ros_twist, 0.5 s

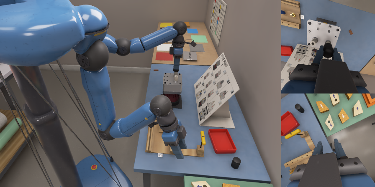R 242 -522 994, 19 -36 -91, -88 -47 0, 40. L 637 -117 1070, 0 0 -100, 69 72 0, 32. Base. Camera -190 -836 1650, 49 64 -59, 78 -62 -3

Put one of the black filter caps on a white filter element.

right_twist: {linear: {x: 0.000, y: 0.000, z: 0.000}, angular: {x: 0.00, y: 0.00, z: 0.00}}
right_gripper: {position: 0.040}
left_twist: {linear: {x: 0.001, y: -0.001, z: -0.018}, angular: {x: 0.00, y: -0.02, z: 0.00}}
left_gripper: {position: 0.000}
cmd_vel: {linear: {x: 0.000, y: 0.000}, angular: {z: 0.000}}
